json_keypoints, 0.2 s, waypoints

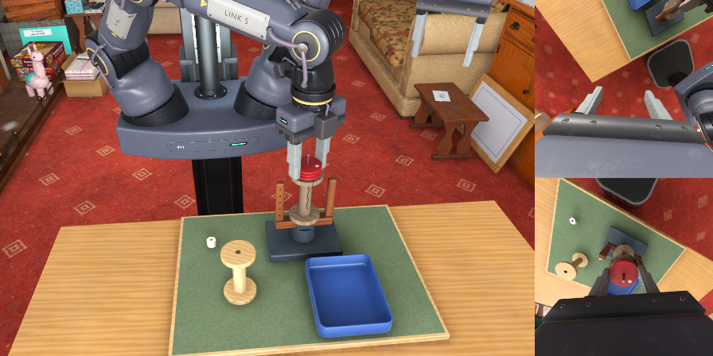R 474 166 200, 0 0 -100, -49 87 0, 49. L 390 409 357, 0 0 -100, -57 -82 0, 76. Base. Camera 1091 20 642, -80 10 -60, 12 99 0
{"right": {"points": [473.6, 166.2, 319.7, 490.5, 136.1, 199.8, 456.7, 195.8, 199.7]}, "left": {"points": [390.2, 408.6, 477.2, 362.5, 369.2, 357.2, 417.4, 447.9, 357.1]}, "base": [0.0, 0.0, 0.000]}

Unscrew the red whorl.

{"right": {"points": [473.2, 165.4, 320.2, 502.5, 160.5, 200.2, 444.0, 170.2, 200.2]}, "left": {"points": [389.9, 408.0, 476.8, 362.3, 368.8, 356.7, 417.1, 447.7, 356.8]}, "base": [0.5, 0.1, -0.001]}
